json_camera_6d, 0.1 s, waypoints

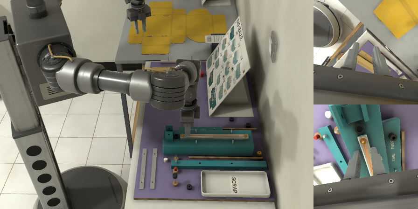R 120 101 1502, 5 76 65, 10 -65 75, 21. L -82 -377 1961, 6 76 65, 90 -33 30, 28. Base. Camera 1973, -6 -76 -65
{"right": {"position": [0.120, 0.101, 1.502], "rotation": [-0.994, -0.024, 0.111, 0.099, -0.652, 0.752], "gripper": 0.021}, "left": {"position": [-0.082, -0.377, 1.961], "rotation": [-0.439, -0.569, 0.696, 0.897, -0.326, 0.299], "gripper": 0.028}, "base": [0.000, 0.000, 0.000]}

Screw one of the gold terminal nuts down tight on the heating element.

{"right": {"position": [0.150, 0.099, 1.486], "rotation": [-0.893, -0.266, 0.362, 0.448, -0.602, 0.661], "gripper": 0.021}, "left": {"position": [-0.082, -0.377, 1.961], "rotation": [-0.449, -0.560, 0.696, 0.892, -0.333, 0.307], "gripper": 0.028}, "base": [0.000, 0.000, -0.001]}
